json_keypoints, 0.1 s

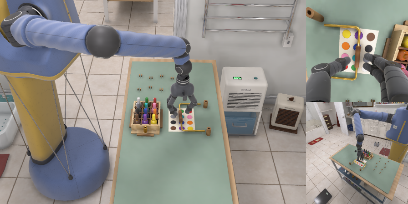R 804 -108 65, 1 0 -100, -94 -34 -1, 36, tips 0 -30 177, 15 29 178, -15 28 178. Base. Camera 1113 -1448 1309, -24 71 -66, 95 32 0
{"arm": {"points": [803.2, -107.9, 185.0, 830.5, -97.9, 65.3, 778.1, -117.1, 64.8], "thumb": [0.0, -29.7, 176.6], "index": [15.2, 28.7, 178.0], "middle": [-15.2, 28.5, 178.1]}, "base": [0.0, 0.0, 0.000]}

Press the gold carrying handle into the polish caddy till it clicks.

{"arm": {"points": [803.5, -107.0, 185.6, 830.9, -97.0, 65.9, 778.4, -116.2, 65.3], "thumb": [0.0, -29.8, 176.6], "index": [15.2, 28.8, 177.9], "middle": [-15.2, 28.6, 178.0]}}
